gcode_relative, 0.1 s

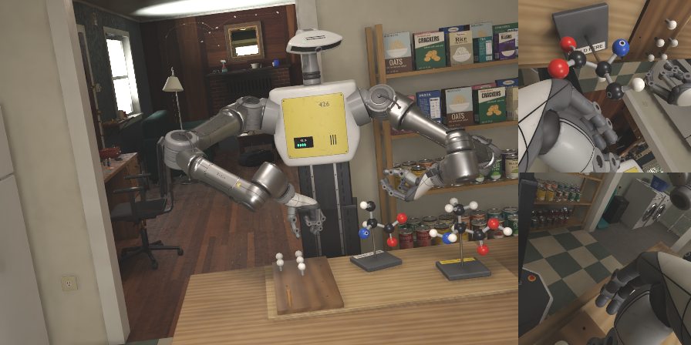R 480 -31 119, -13 -2 -99, -54 84 5, 37, tips 14 24 134, 25 77 135, 7 77 135, -10 44 71. L 482 221 267, -54 -78 32, 25 22 94, 12, tips 16 -36 134, 25 -65 136, 7 -65 135, -11 -43 71. Base. Camera 2174 164 648, -97 -18 -19, -16 98 -12

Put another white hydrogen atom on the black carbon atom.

T1 G91 G1 X-3.2 Y-7.5 Z-7.5 A-0.8 B-2.9 C1.9 S36.7
T2 G91 G1 X6.9 Y-3.4 Z-10.8 A0.5 B-2.5 C-3.1 S11.9
